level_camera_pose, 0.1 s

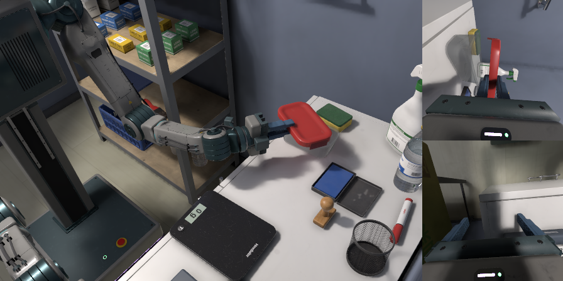R -339 762 260, 0 100 0, 67 0 74, 110. L 140 687 741, 95 6 30, 5 -100 2, 16. Camera 796, -7 69 72, 99 11 0
R415691315500600500567500574110 L535672435595506530505400502016

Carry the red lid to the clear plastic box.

L541671437586512549510401507000
